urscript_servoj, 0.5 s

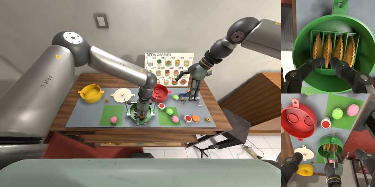R joints 113 58 -106 106 -74 29 -54, 506 -246 282, -4 38 -92, -97 -25 -6, 96, tips 0 -57 145, 23 100 131, 0 56 146, -23 102 129. L joints 102 0 -120 100 -64 6 9, 442 -4 92, 1 11 -99, 100 1 2, 8, tips 0 13 145, 23 -95 136, 0 -13 147, -23 -90 138. Torso joints 796. Base. Head 0 52. Camera 131 -3 695, 61 0 -79, 0 -100 0
servoj([1.9708, 1.0178, -1.8474, 1.8433, -1.2952, 0.4998, -0.9375]) # right
rq_move(61) # right
set_thumb([0.000, -0.057, 0.145]) # right
set_index([0.023, 0.100, 0.131]) # right
set_middle([0.000, 0.056, 0.146]) # right
set_ring([-0.023, 0.102, 0.129]) # right
servoj([1.7745, -0.0039, -2.1025, 1.7441, -1.1253, 0.1119, 0.1493]) # left
rq_move(239) # left
set_thumb([0.000, 0.013, 0.145]) # left
set_index([0.023, -0.095, 0.136]) # left
set_middle([0.000, -0.013, 0.147]) # left
set_ring([-0.023, -0.090, 0.138]) # left
set_torso([0.796])
set_base([0.000, 0.000, 0.0000])
set_head([-0.0014, 0.9072])

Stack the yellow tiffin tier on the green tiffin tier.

servoj([1.9706, 1.0173, -1.8476, 1.8422, -1.2952, 0.5000, -0.9381]) # right
rq_move(59) # right
set_thumb([0.000, -0.058, 0.145]) # right
set_index([0.023, 0.103, 0.128]) # right
servoj([1.8514, 0.0266, -2.0381, 1.7931, -1.1774, 0.1781, 0.1625]) # left
rq_move(227) # left
set_thumb([0.000, 0.017, 0.145]) # left
set_index([0.023, -0.102, 0.130]) # left
set_middle([0.000, -0.015, 0.147]) # left
set_ring([-0.023, -0.102, 0.130]) # left
set_base([0.000, 0.000, 0.0004])
set_head([0.0006, 0.9074])
